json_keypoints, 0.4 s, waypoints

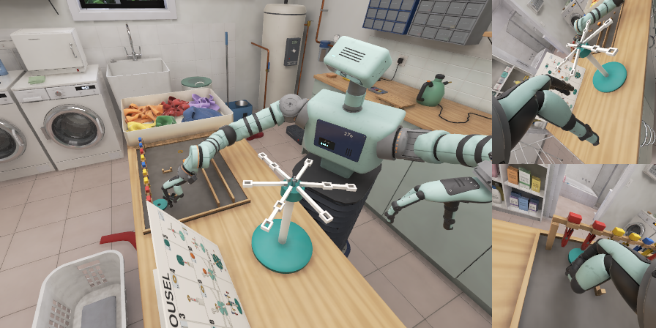R 666 -327 32, 27 22 -94, 58 -81 -2, 0, tips 22 40 71, 14 44 106, 5 37 64. L 503 294 308, 1 1 -100, -47 88 0, 81, tips 13 10 103, 18 -89 104, 3 -90 105. Base. Camera 935 231 647, -61 -51 -60, -66 75 2
{"right": {"points": [633.6, -353.5, 144.3, 660.1, -319.3, 31.9, 671.7, -335.6, 31.5], "thumb": [21.8, 40.3, 70.9], "index": [13.8, 43.9, 105.7], "middle": [5.2, 36.7, 64.4]}, "left": {"points": [501.5, 293.1, 428.4, 479.0, 338.5, 308.5, 526.4, 249.8, 308.2], "thumb": [12.7, 10.4, 103.3], "index": [17.8, -89.1, 104.2], "middle": [3.4, -89.6, 105.2]}, "base": [0.0, 0.0, 0.000]}

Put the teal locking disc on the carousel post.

{"right": {"points": [638.8, -347.8, 150.9, 659.6, -321.9, 35.1, 673.0, -336.8, 35.9], "thumb": [18.3, 37.3, 67.6], "index": [14.6, 40.2, 104.4], "middle": [5.3, 36.4, 63.3]}, "left": {"points": [501.8, 292.9, 428.2, 479.3, 338.4, 308.4, 526.7, 249.6, 308.1], "thumb": [12.7, 10.3, 103.3]}, "base": [-0.1, -0.1, 0.000]}
